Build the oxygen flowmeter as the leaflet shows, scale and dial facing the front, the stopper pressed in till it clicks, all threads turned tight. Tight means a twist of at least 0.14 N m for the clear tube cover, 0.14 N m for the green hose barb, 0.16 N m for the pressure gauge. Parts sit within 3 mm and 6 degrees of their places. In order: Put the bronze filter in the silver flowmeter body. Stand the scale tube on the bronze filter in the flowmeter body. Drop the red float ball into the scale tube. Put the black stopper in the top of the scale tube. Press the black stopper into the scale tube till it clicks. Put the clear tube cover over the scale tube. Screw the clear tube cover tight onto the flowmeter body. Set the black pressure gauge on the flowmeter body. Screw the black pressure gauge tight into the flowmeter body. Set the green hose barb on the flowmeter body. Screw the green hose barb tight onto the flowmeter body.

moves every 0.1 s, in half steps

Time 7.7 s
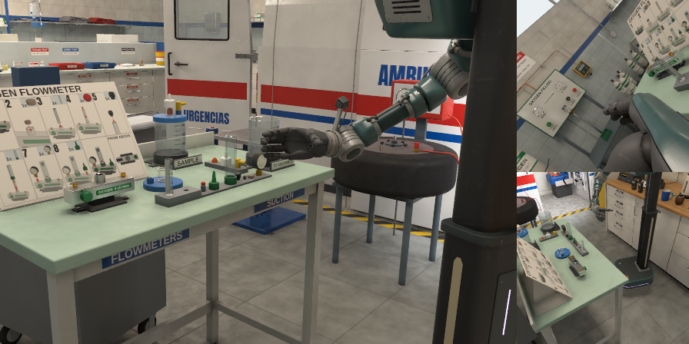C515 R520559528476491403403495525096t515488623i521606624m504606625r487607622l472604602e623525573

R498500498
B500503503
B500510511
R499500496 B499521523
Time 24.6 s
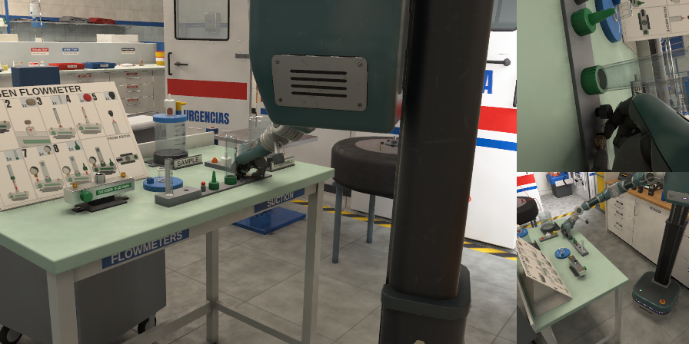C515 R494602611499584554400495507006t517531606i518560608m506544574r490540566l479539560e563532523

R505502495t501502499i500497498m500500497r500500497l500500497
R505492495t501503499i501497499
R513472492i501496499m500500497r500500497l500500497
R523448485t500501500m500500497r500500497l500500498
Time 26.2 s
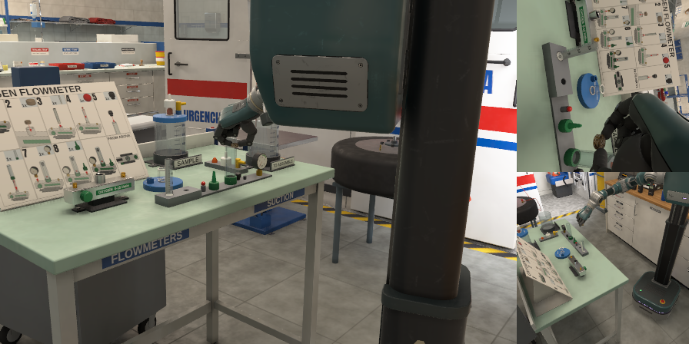C515 R483570566499584554400495506005t518532607i518559608m506544567r490542559l478540554e584531510

R416516412r500499501l501500501
R411522420
R411528424
R410536429
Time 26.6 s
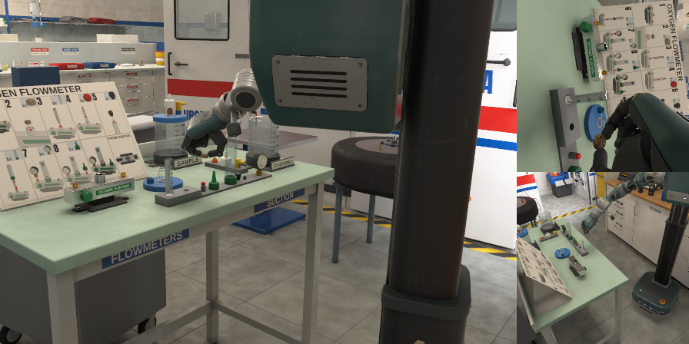C515 R466575550500584554400495507004t518532607i518559608m506544568r490541560l479540555e572538515

R409544435
R408550443t500502499i500498500
R406554451t500502500i500499501m500500507r500499506l500499505
R407562461t500504500i500497501
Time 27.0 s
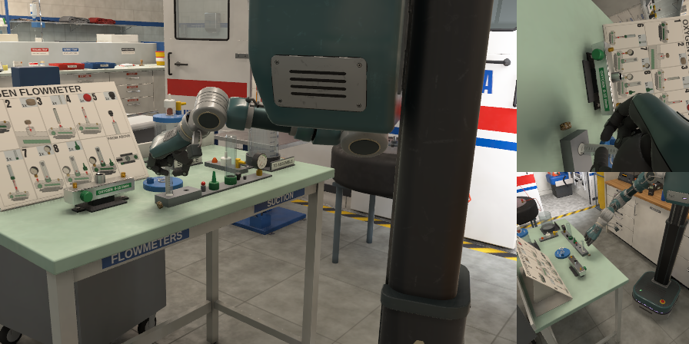C515 R448585539500584554400496507001t517534606i519556607m506543569r490541562l479540556e553552512

R409566474t500504501i500496501m500500505
R423566488t500504500i500496500
R441556501t500503500i500496500
R471532504t500503500
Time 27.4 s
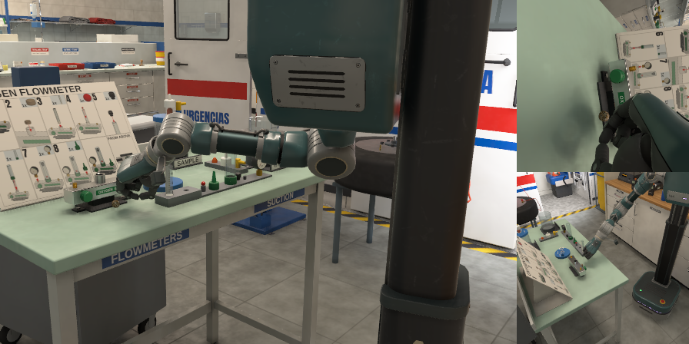C515 R431598536500585553400496507000t517538606i519552608m506543574r490540566l479539560e537561505

Rt500503500
Rt500504500
R500498498t500501499i500498498r500500499
Rt501502499i501497498m500500498r500500497l500500498
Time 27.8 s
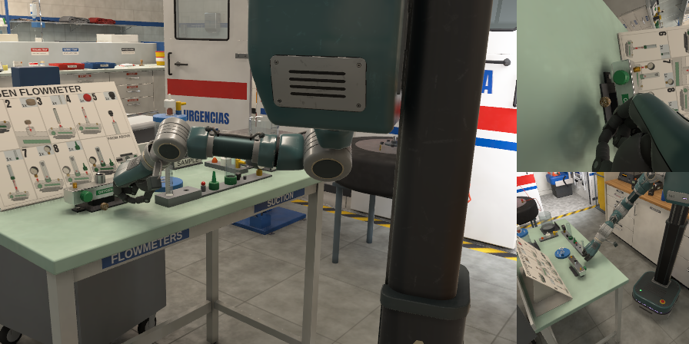C515 R430599537500585553400495507000t517540607i519552609m506543574r490540566l479539560e536561505

R498498498500502500500r500500498
R500498498497512506500t500499499i500501499
R496498497494524513500t500492500i499509500m500500501r500500501l500500501
R495498495493532519500t500488501i498515500r500500502
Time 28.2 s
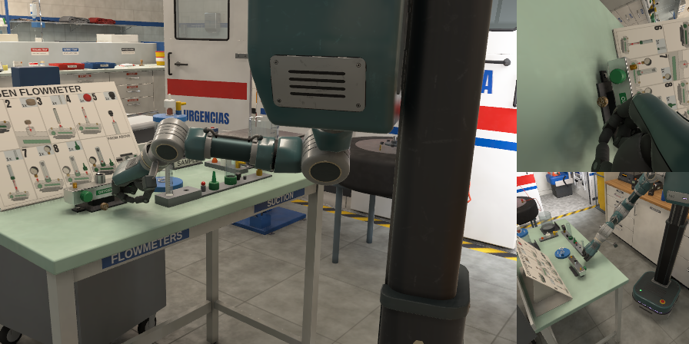C515 R430599537501586551402492515000t518538606i519554607m507543573r490540564l479539558e535563502

R492498497493534521500t500488502i498514500m500500502
R492496497493534519500
R492498497491534519500t499497499
R492496497493534519500
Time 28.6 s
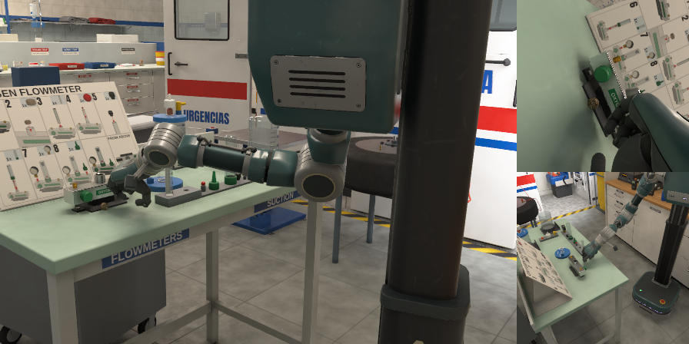C515 R428599537500589546410480539014t517526607i517568607m507543574r490540566l478539559e531569492

R493498495493534519500t500500499
R491496495493534519500
R490498497491534519500
R490496497493534519500
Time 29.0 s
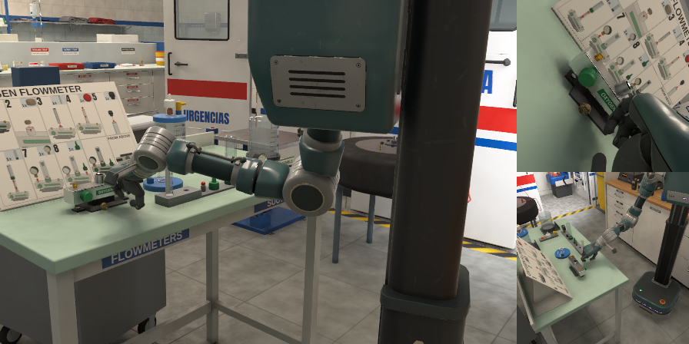C515 R426599536498591541425472560014t517526606i517568607m507543574r490540566l478539559e526573483

R490498497493536519500
R491498495493534519500e470502481
R489498494493534519500e474496496
R490496497493534519500e476494509
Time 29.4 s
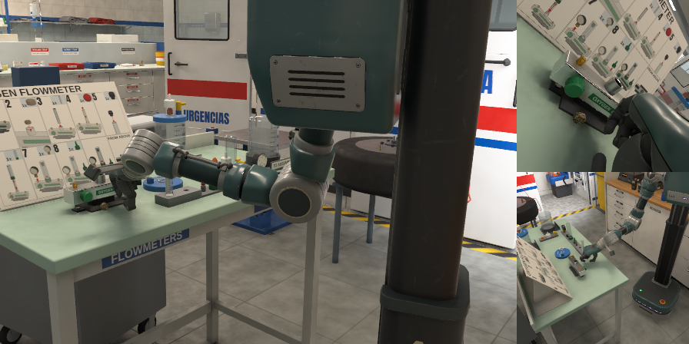C515 R424599536495593536446467577014t517526606i517568607m507543574r490540566l478539559e520574478

R491498495491534519500e473496502
R490496497491534519500e473494506
R491498495491534519500e471492504
R490498497493534519500e472490508
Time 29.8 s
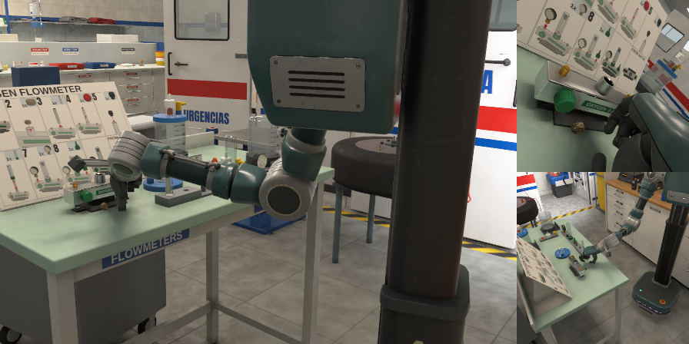C515 R422599535490594532471466590014t517526606i517568607m507543574r490540566l478539559e515573478

R493500495493534519500e473490506
R494498497491534519500e474490510
R495498495491534519500e473486516
R494498497491534519500e473486518
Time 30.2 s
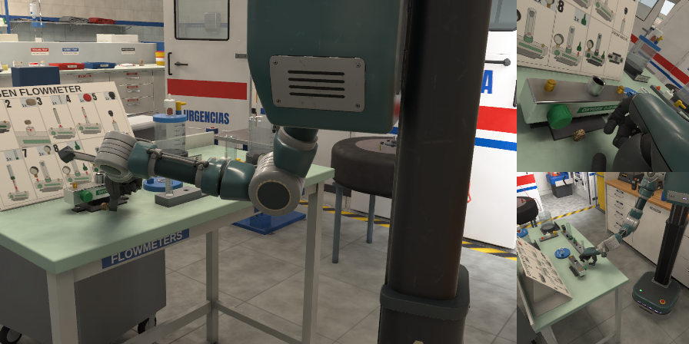C515 R420599534484594529498470595014t517526606i517568607m507543574r490540566l478539559e510571480

R495498495491534519500e474486514
R495498495491534519500e472488510
R495498495493534517500e472486508
R495498495493534519500e472486508
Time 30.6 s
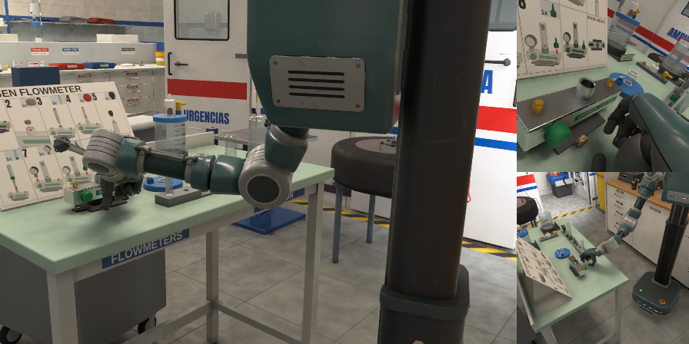C515 R418599534478593528524477594014t517526606i517568607m507543574r490540566l478539559e505568482

R497498495493534519500
R496498497491532519500
R497498495491532519500
R497498495491534519500
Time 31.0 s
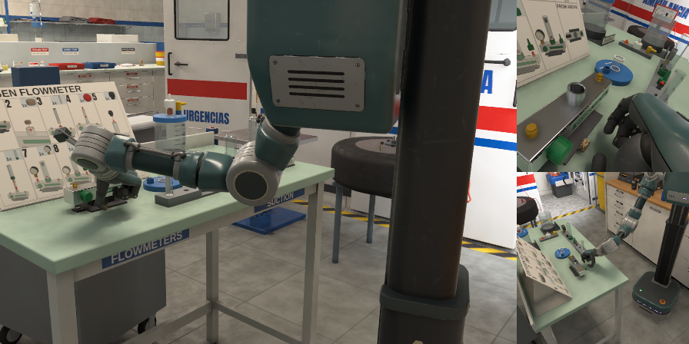C515 R417599534472592528548488587014t517526606i517568607m507543574r490540566l478539559e500567480

R499500496491534517500
R498498498494522511500
hold
hold
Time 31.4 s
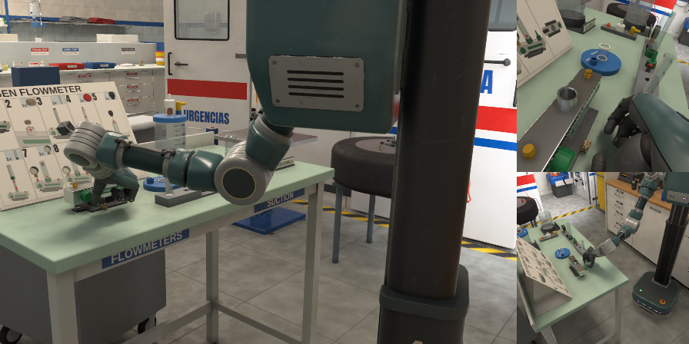C515 R416599533469591529562496578014t517526606i517568607m507543574r490540566l478539559e496566477

R491514505502500502500
R480528513
R477530515502500502500
R484520512
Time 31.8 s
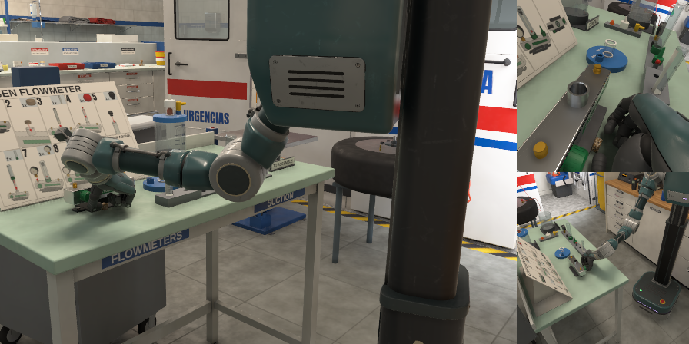C515 R413604536468590530562496578014t517526606i517568607m507543574r490540566l478539559e493564478

R493510505
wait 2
R502500498
hold
Rt500505500i500495500
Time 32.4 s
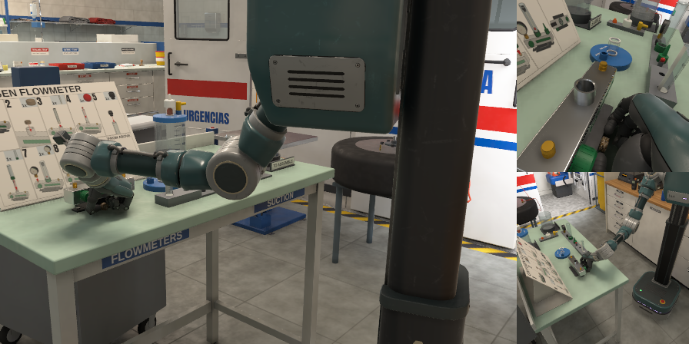C515 R412605537468590530562496578014t517526606i517568607m507543574r490540566l478539559e492564478

hold
hold
Ri500496500
Ri500496500
